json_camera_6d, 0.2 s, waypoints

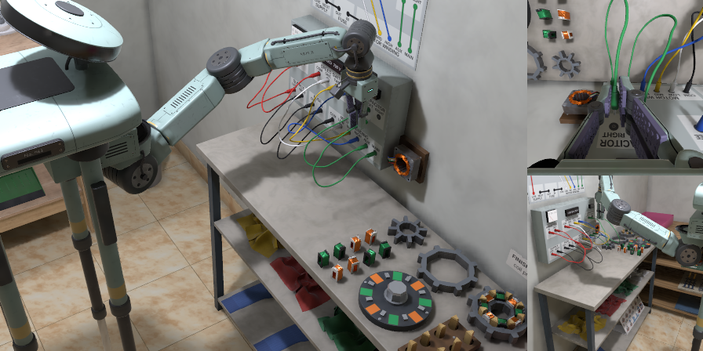R 248 -140 1697, 9 74 66, -55 -52 66, 10. Base. Camera 1223, 1 -78 -62
{"arm": {"position": [0.248, -0.140, 1.697], "rotation": [-0.832, 0.423, -0.360, -0.548, -0.517, 0.658], "gripper": 0.010}, "base": [0.000, 0.000, 0.000]}

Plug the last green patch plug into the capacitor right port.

{"arm": {"position": [0.256, -0.145, 1.701], "rotation": [-0.836, 0.423, -0.350, -0.541, -0.524, 0.658], "gripper": 0.000}, "base": [0.000, 0.000, 0.000]}
